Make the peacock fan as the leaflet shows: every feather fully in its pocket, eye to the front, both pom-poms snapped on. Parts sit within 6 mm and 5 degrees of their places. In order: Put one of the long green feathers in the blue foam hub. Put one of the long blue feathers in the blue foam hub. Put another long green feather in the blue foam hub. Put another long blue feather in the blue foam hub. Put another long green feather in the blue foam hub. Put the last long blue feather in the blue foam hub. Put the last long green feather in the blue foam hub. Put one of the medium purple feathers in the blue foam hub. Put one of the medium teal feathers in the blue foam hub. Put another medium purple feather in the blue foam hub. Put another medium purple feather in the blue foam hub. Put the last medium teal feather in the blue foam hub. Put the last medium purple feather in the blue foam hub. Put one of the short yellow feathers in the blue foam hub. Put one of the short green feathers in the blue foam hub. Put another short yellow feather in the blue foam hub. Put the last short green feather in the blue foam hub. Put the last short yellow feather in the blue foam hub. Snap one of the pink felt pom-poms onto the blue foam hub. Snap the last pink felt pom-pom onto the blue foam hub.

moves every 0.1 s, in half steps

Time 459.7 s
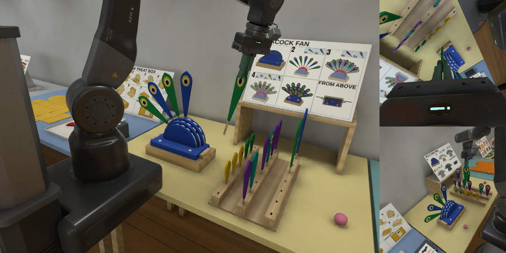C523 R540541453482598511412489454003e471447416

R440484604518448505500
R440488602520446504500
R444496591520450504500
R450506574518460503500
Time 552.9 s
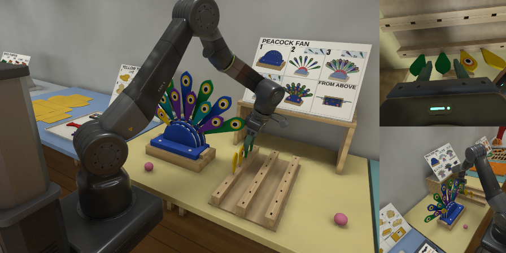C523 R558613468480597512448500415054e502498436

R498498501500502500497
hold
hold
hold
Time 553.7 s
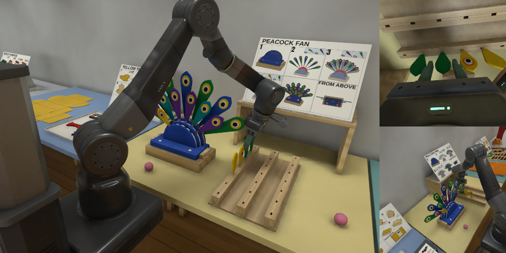C523 R558613468479597512447499415045e502498436

hold
R498498501500500500497
hold
R497498499500500500497
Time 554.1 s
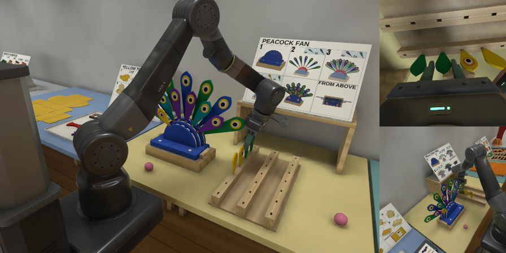C523 R558613468479597512447499415040e502498436

hold
R497498499500500500497
hold
R498498501500500500497
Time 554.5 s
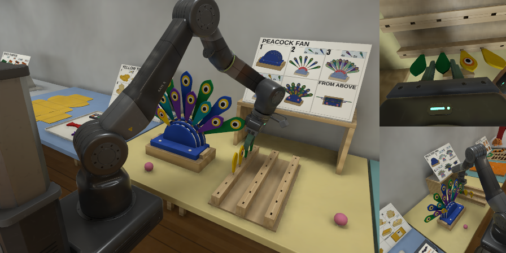C523 R558613468479597512447499415037e502498436

hold
R497500499501500497497
R497500499501500497497
R497498499500500500497
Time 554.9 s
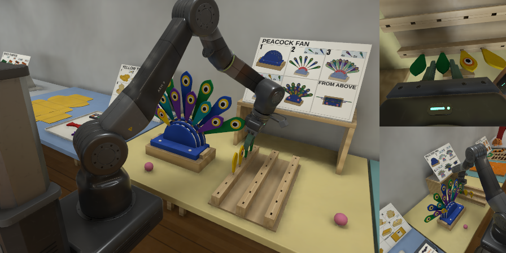C523 R558613468480597513447500415035e502498436

R498498501500500500497
R498498501500500500497
R497496499500500500497
R497478499500500500497
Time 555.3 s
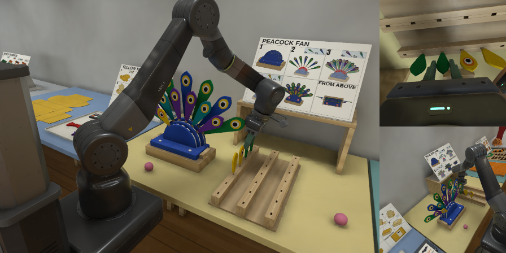C523 R558613468479597512447500415033e502498436

R497456499500500500497
R497444499
R499444498499500498497
R507446483500500492500
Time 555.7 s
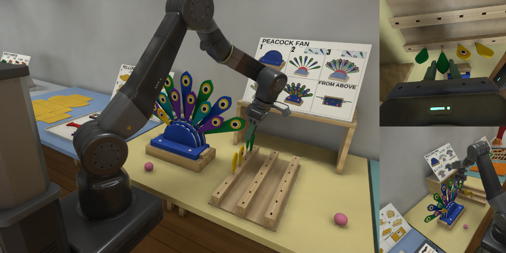C523 R559601467481597512447500415031e498493433

R513450462499498484497
R510452438499488471500
R500450425500476460497
R476448436498462459500
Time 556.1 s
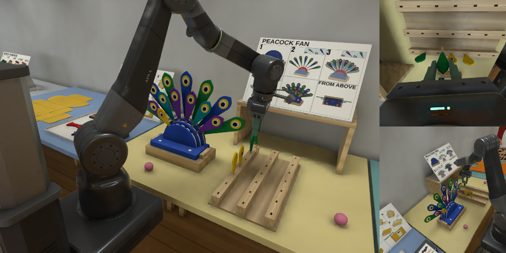C523 R560591454503599512460512409030e487484424

R452450458494452462500
R427450481491450465497
R410450494489452466500
R400454510488454468500
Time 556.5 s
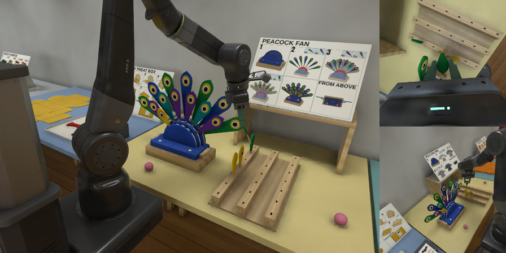C523 R544580450525596511499511401030e463474413

R396460522485460473500
R396468530484464476497
R396472536485466478500
R395476541486468481500
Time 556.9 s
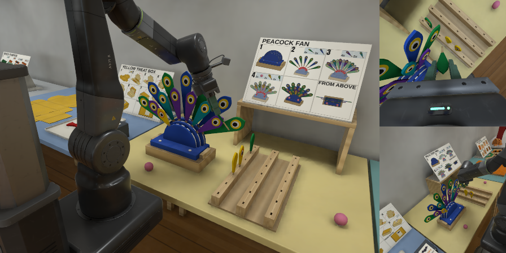C523 R521573457540591509527497404029e443470400

R394480543485468486500
R395488547485468492500
R396492551484466496500
R398498555482464497500
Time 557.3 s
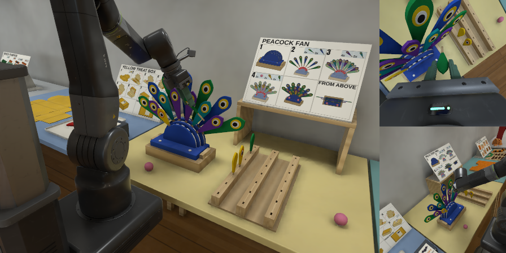C523 R498570467545589509550484415029e439470391

R396504557482464497500
R399514560480460498500
R408522560479458498500
R425530555479460500500
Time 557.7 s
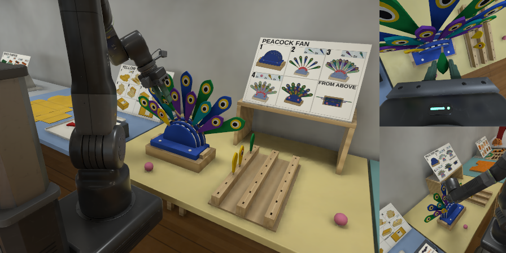C523 R477574479545589509572470437029e441470397

R445536546481466500500
R475536533487478500500
R496530520494490502500
R505516509499496503500
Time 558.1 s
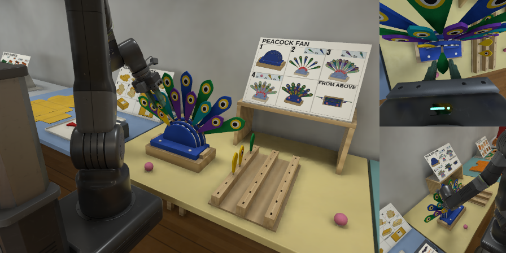C523 R472580486544589509580465450029e440471409

hold
hold
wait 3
R502502499
hold
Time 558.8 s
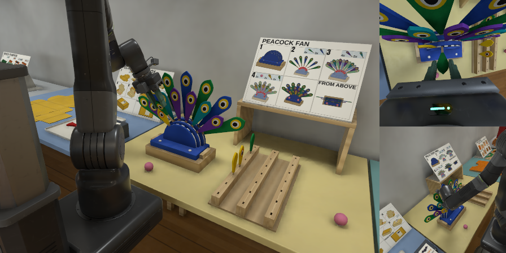C523 R473581486544589509580466451029e440471410

hold
hold
R506506498
R511512501
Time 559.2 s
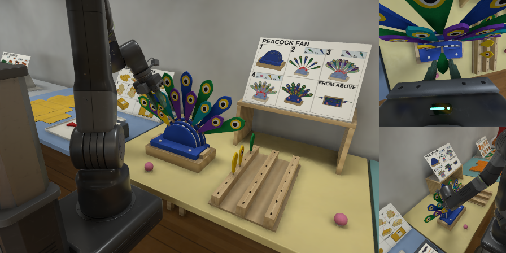C523 R474582486544589509580466451029e440471410

R512504511
R511492522
R512488526
R515488527
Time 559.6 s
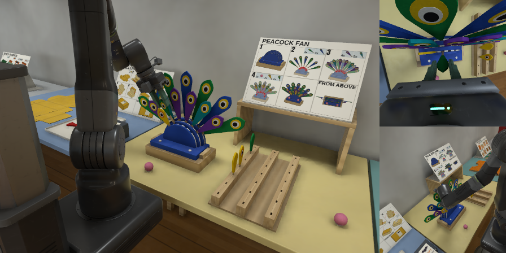C523 R476581490544590508580466451029e440471414

R515490527
R515494527
R515496527
R515498522
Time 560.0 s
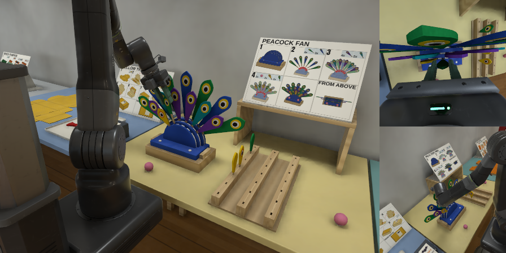C523 R479579496544590509580466451029e441472419

R510498514
hold
hold
hold
R499504496504500499500
